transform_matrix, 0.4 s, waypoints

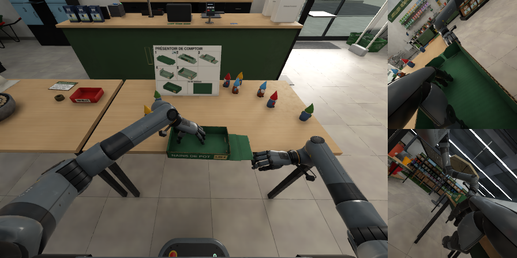R 452 -300 717, 4 61 -79, 2 79 61, 34, tips 17 21 124, 26 73 125, 6 69 123, -15 72 121. L 559 16 777, 3 -3 -100, -3 100 -3, 96, tips 17 10 122, 29 -106 123, 6 -105 125, -18 -107 121. Base. Head 0 48. Camera 125 0 1345, 67 0 -74, 0 -100 0
right matrix: -0.999 0.016 0.039 0.452 0.036 0.789 0.613 -0.300 -0.021 0.614 -0.789 0.717; gripper: 0.034; thumb: 0.017 0.021 0.124; index: 0.026 0.073 0.125; middle: 0.006 0.069 0.123; ring: -0.015 0.072 0.121
left matrix: -0.999 -0.033 0.025 0.559 -0.033 0.999 -0.027 0.016 -0.024 -0.028 -0.999 0.777; gripper: 0.096; thumb: 0.017 0.010 0.122; index: 0.029 -0.106 0.123; middle: 0.006 -0.105 0.125; ring: -0.018 -0.107 0.121
base: 0.000 0.000 0.000
head: 0.002 0.839

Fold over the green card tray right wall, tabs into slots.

right matrix: -0.992 -0.124 0.034 0.459 -0.077 0.790 0.608 -0.284 -0.102 0.601 -0.793 0.749; gripper: 0.037; thumb: 0.017 0.020 0.124; middle: 0.006 0.075 0.126; ring: -0.015 0.073 0.120
left matrix: -0.999 -0.031 0.007 0.558 -0.031 1.000 0.002 0.018 -0.007 0.002 -1.000 0.763; thumb: 0.018 0.008 0.122; index: 0.030 -0.106 0.123; middle: 0.006 -0.111 0.125; ring: -0.018 -0.106 0.121
base: 0.000 0.000 -0.001
